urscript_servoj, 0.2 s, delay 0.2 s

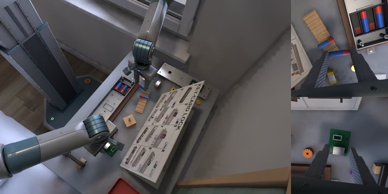R joints 41 34 -78 92 -131 75 -115, 507 -188 42, 0 0 -100, -10 -99 0, 46. L joints 55 32 -99 101 53 -70 -21, 478 145 76, 1 0 -100, -99 14 -1, 49. Torso joints 887. Base. Camera 704 -259 852, -20 41 -89, 85 52 5
servoj([0.7163, 0.5880, -1.3685, 1.6044, -2.2912, 1.3137, -2.0011]) # right
rq_move(164) # right
servoj([0.9637, 0.5657, -1.7308, 1.7603, 0.9302, -1.2282, -0.3608]) # left
rq_move(157) # left
set_torso([0.887])
set_base([0.000, 0.000, 0.0000])

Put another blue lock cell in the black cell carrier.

servoj([0.7168, 0.5885, -1.3683, 1.6055, -2.2908, 1.3144, -2.0008]) # right
servoj([1.0814, 0.5157, -1.9282, 1.9531, 0.9155, -1.2263, -1.0026]) # left
rq_move(167) # left
set_base([0.000, 0.000, 0.0001])
